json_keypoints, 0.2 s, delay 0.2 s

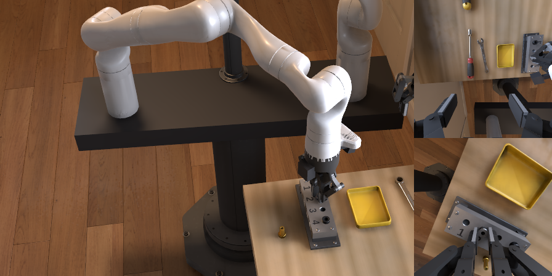R 529 174 68, 0 0 -100, 84 54 0, 16. L 485 398 266, 0 0 -100, 0 -100 0, 85. Camera 1546 -9 1291, -70 -4 -71, 2 100 -8
{"right": {"points": [528.8, 174.7, 188.3, 513.6, 164.5, 68.3, 544.1, 184.0, 68.2]}, "left": {"points": [485.0, 397.5, 385.8, 485.0, 344.8, 265.8, 485.1, 450.2, 265.8]}}

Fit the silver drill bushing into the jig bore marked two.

{"right": {"points": [528.7, 174.7, 188.2, 508.5, 161.2, 68.3, 549.2, 187.2, 68.2]}, "left": {"points": [484.9, 397.5, 385.8, 484.9, 344.8, 265.8, 485.0, 450.2, 265.8]}}
